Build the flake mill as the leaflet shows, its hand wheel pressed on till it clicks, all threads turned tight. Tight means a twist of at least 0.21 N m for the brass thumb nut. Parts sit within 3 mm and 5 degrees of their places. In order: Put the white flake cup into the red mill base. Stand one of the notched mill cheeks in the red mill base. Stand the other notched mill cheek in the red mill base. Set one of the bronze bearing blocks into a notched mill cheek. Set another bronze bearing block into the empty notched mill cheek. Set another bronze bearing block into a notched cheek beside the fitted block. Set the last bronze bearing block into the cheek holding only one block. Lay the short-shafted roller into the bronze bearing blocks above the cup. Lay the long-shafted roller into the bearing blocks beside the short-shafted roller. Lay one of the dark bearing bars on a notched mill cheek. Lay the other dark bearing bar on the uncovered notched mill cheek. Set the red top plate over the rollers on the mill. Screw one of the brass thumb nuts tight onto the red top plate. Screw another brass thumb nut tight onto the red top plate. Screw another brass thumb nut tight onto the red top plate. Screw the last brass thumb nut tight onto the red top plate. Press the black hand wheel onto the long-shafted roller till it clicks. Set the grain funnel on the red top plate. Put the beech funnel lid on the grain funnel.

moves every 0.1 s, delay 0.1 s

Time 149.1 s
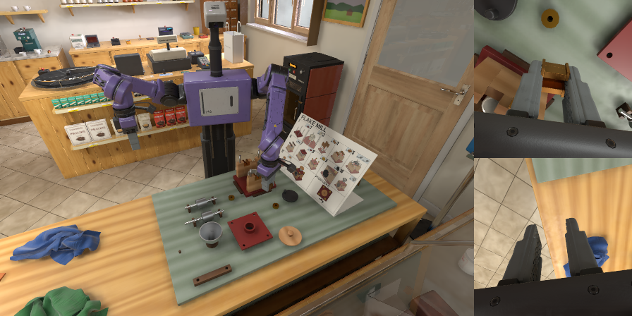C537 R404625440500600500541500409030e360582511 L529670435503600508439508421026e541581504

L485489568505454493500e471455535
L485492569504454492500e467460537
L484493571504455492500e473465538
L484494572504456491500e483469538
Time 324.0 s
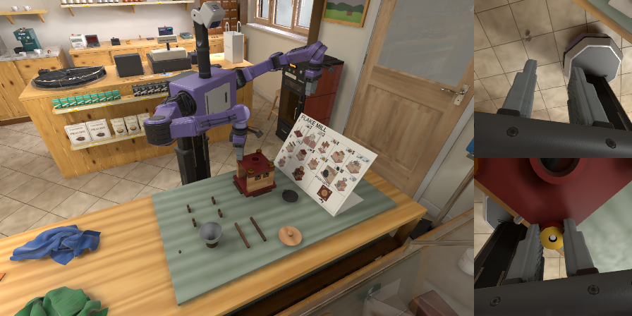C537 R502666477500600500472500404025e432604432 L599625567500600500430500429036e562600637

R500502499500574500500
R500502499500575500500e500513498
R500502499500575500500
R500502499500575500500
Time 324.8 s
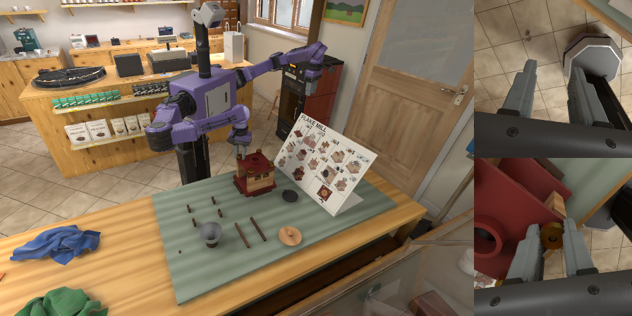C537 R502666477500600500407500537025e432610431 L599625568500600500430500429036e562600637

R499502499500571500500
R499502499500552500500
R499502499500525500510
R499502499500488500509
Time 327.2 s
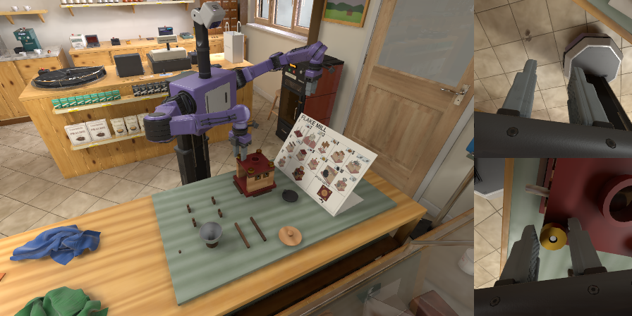C537 R502666477500600499581500442034e432600433 L599625567500600500430500429036e562600637

R500499500500426500500
R500499500500426500500e499495501
R500500500500425500500
R500500500500425501500
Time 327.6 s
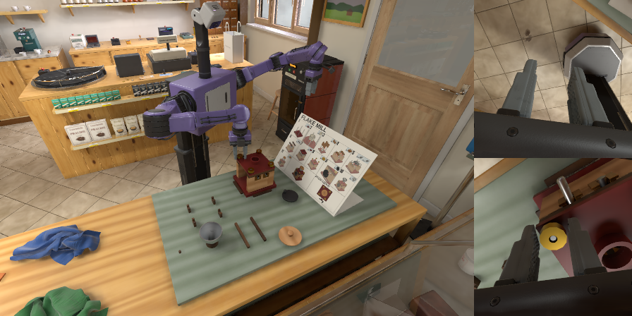C537 R502666477501600500598499521034e432598433 L599625567500600500430500429036e562600637

R500500500500429500500
R500500500500449500500
R500500500500475500466
R499500500500513500500
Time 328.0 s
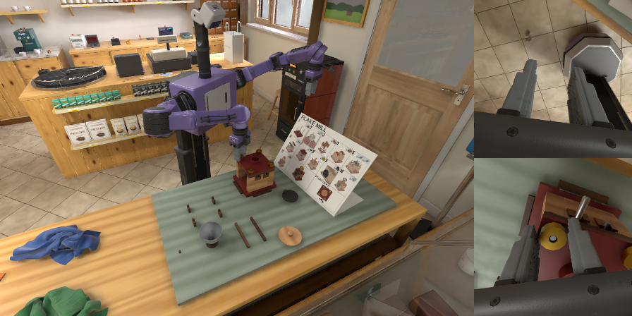C537 R502666477501600500554499584034e432596434 L599625567500600500430500429036e562600637

R500500500500543500500
R500500500500564500500e500507498
R500500500500572500500
R500500500500574500500
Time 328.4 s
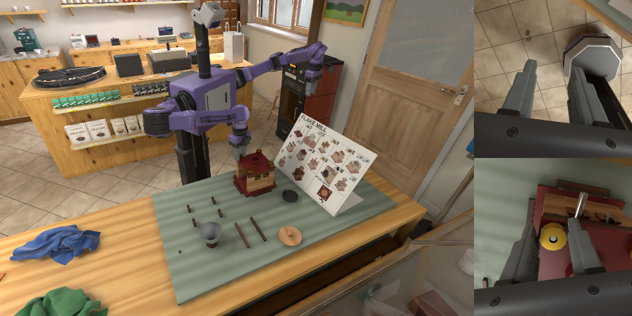C537 R502666477500600500576500564034e432596434 L599625567500600500430500429036e562600637

R500500499500575500500
R500500499500575500500
R500500499500575500500e501509498
R500500499500575500500
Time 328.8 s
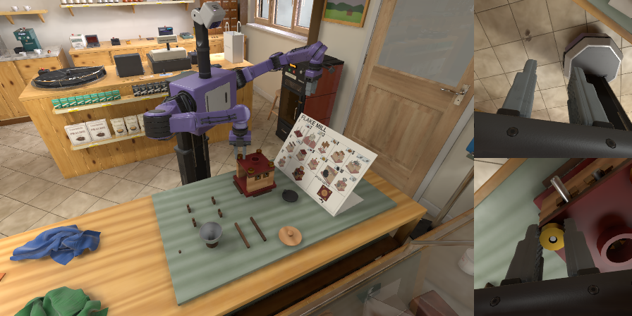C537 R502666477500600500599500486026e432599433 L599625567500600500430500429036e562600637

R500500499500575500500
R499500499500575500500
R499500500500575500500
R499500500500575500500
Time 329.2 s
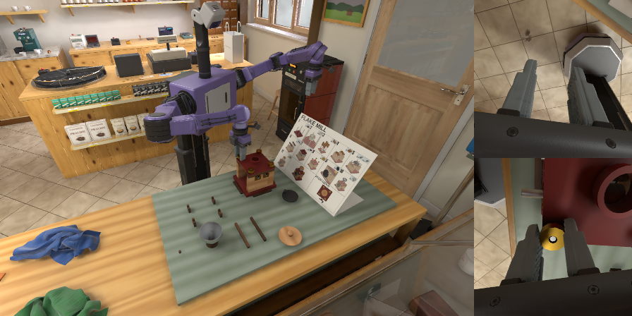C537 R502666477500600500555500417026e432601433 L599625567500600500430500429036e562600637

R499500500500574500500e500510498
R499500500500574500500
R499500500500575500500
R499500500500575500500
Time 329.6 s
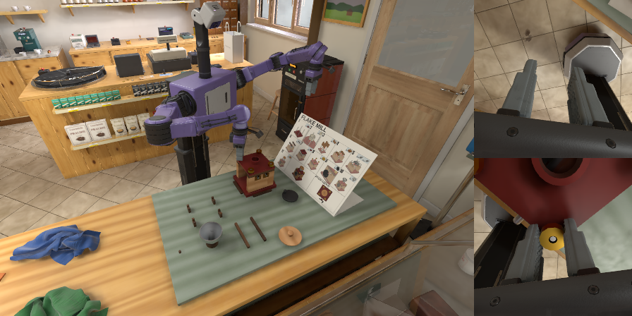C537 R502666477500600500474500403026e432604432 L599626567500600500430500429036e562600637

R499500500500575500500
R499500500500575500500
R500500500500575500500
R500500500500575500500e500513498
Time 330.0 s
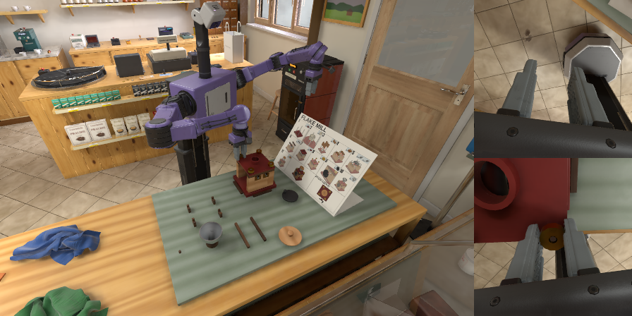C537 R502666477500600500411500455026e432607432 L599626567500600500430500429036e562600637

R500500500500574500500
R500500500500575500500
R500500500500575500500
R500500500500575500500
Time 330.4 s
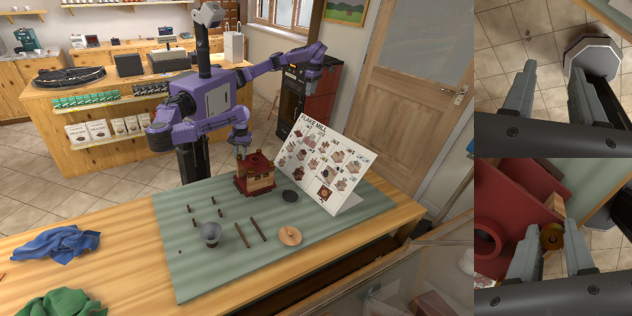C537 R502666477500600500407500537026e432610431 L599625567500600500430500429036e562600637

R500500500500571500500
R500500500500551500500
R500500500500528500500
hold
